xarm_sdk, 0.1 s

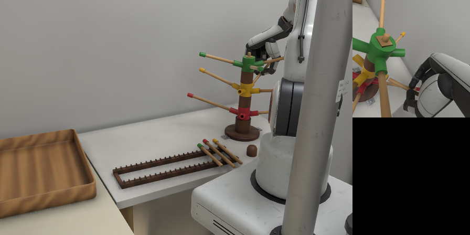R 520 -463 193, -3 -7 -100, 96 27 -5, 0, tips 25 53 155, 26 78 157, 10 64 90, -14 61 80, -31 59 72. Base. Camera -327 658 617, 70 -59 -40, -64 -77 2
arm.set_servo_cartesian([519.7, -462.9, 193.2, -177.0, 3.1, 106.1])
arm.set_gripper_position(0)
arm.move_thumb(24.8, 53.0, 154.8)
arm.move_index(26.1, 77.7, 157.0)
arm.move_middle(9.5, 63.6, 90.1)
arm.move_ring(-14.3, 60.9, 80.3)
arm.move_little(-31.0, 59.2, 72.4)
base.move(0.0, 0.0, 0.0)

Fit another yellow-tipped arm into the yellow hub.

arm.set_servo_cartesian([518.5, -461.0, 192.0, -177.0, 2.8, 106.2])
arm.move_thumb(25.6, 57.1, 152.7)
arm.move_index(26.6, 73.7, 155.0)
arm.move_middle(9.5, 63.8, 89.8)
arm.move_ring(-14.5, 61.1, 80.3)
arm.move_little(-30.4, 59.8, 71.7)
base.move(-0.1, 0.0, 0.0)
